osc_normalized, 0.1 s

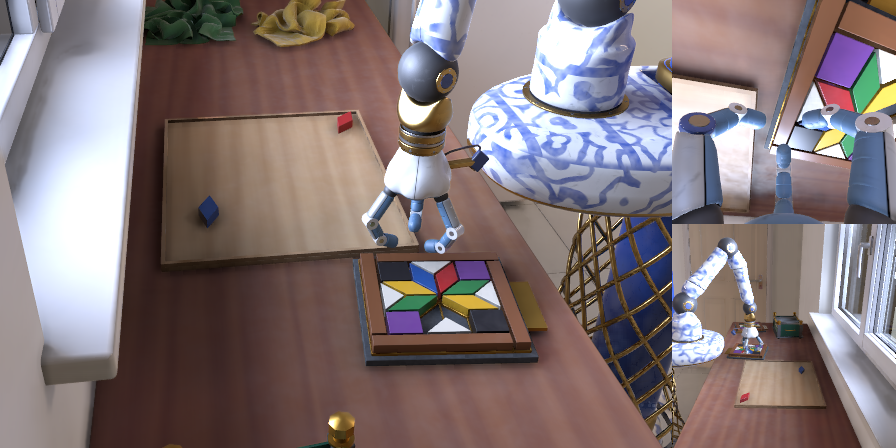R 354 168 47, 0 1 -100, 35 94 1, 44, tips 0 -30 132, 26 15 132, -26 15 132. Base. Camera 640 1050 667, -17 -82 -54, -98 18 3

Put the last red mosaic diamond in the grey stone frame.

[0.012, -0.143, 0.010, 0.003, -0.003, -0.063, 0.39, 0.000, 0.000, 0.000, 0.000, 0.000, 0.000, 0.000, 0.000, 0.000, 0.000, 0.000, 0.000]
